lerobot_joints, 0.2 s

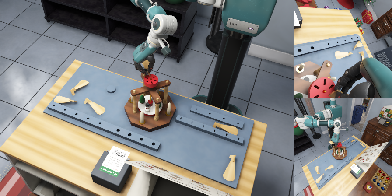R joints 112 64 -105 116 78 -99 105, 478 -275 1053, -15 16 -98, 54 -82 -21, 0, tips 15 40 124, 24 53 125, 7 53 125, -10 43 56, -22 42 51. Torso joints 702. Base. Camera 1282 65 1948, -58 -25 -78, -40 92 1
{"j1.pos": 112.0, "j2.pos": 63.6, "j3.pos": -104.7, "j4.pos": 115.7, "j5.pos": 77.5, "j6.pos": -99.4, "j7.pos": 104.7, "grip.pos": 0, "thumb_x.pos": 15.0, "thumb_y.pos": 39.7, "thumb_z.pos": 123.7, "index_x.pos": 23.9, "index_y.pos": 53.2, "index_z.pos": 125.1, "middle_x.pos": 7.1, "middle_y.pos": 53.5, "middle_z.pos": 125.2, "ring_x.pos": -10.1, "ring_y.pos": 43.1, "ring_z.pos": 55.8, "little_x.pos": -22.1, "little_y.pos": 42.3, "little_z.pos": 50.8, "t1.pos": 702.0, "forward.pos": 0.0, "left.pos": 0.0, "turn_left.pos": 0.0}

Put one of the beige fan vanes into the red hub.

{"j1.pos": 111.8, "j2.pos": 63.7, "j3.pos": -104.8, "j4.pos": 115.9, "j5.pos": 77.3, "j6.pos": -99.2, "j7.pos": 104.8, "grip.pos": 0, "thumb_x.pos": 16.9, "thumb_y.pos": 58.2, "thumb_z.pos": 115.9, "index_x.pos": 21.7, "index_y.pos": 44.4, "index_z.pos": 121.2, "middle_x.pos": 5.3, "middle_y.pos": 43.1, "middle_z.pos": 119.6, "ring_x.pos": -10.2, "ring_y.pos": 43.3, "ring_z.pos": 55.7, "little_x.pos": -21.7, "little_y.pos": 42.3, "little_z.pos": 50.7, "t1.pos": 701.9, "forward.pos": -0.1, "left.pos": 0.1, "turn_left.pos": 0.0}
